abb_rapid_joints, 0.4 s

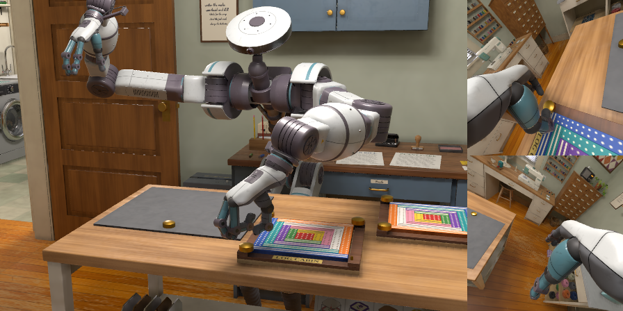R joints 130 70 -51 110 -96 103 -144, 632 -406 1258, 0 0 -100, 100 0 0, 119, tips 21 -14 152, 30 130 154, 6 130 155. L joints 120 41 -81 54 99 -59 -25, 996 361 919, 0 0 -100, -84 55 -1, 23, tips 24 -28 133, 25 -89 135, 9 -54 93. Torso joints 332. Base. Camera 2043 883 1383, -86 -45 -23, -46 89 -1
T_ROB_R: MoveAbsJ [130.3,69.8,-50.9,109.7,-96.0,102.8,-144.2], vmax, fine, tool0;
T_ROB_R: g_MoveTo 119.0;
T_ROB_R: Set_thumb [21.3,-13.6,151.9];
T_ROB_R: Set_index [29.9,129.6,153.6];
T_ROB_R: Set_middle [5.8,130.3,154.5];
T_ROB_L: MoveAbsJ [119.8,41.4,-80.9,54.1,98.5,-59.0,-24.7], vmax, fine, tool0;
T_ROB_L: g_MoveTo 23.2;
T_ROB_L: Set_thumb [24.3,-27.8,133.4];
T_ROB_L: Set_index [24.9,-88.9,135.1];
T_ROB_L: Set_middle [8.9,-53.9,93.1];
Set_torso [332.3];
Set_base [0.0,0.0,0.0];

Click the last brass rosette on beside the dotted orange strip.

T_ROB_R: MoveAbsJ [130.2,69.9,-50.9,109.7,-96.0,102.8,-144.2], vmax, fine, tool0;
T_ROB_R: Set_thumb [21.2,-13.5,151.9];
T_ROB_L: MoveAbsJ [121.6,42.7,-82.6,63.6,94.9,-58.3,-14.9], vmax, fine, tool0;
T_ROB_L: g_MoveTo 22.2;
T_ROB_L: Set_thumb [24.3,-28.6,133.4];
T_ROB_L: Set_index [24.9,-87.9,135.1];
T_ROB_L: Set_middle [8.9,-54.0,92.8];
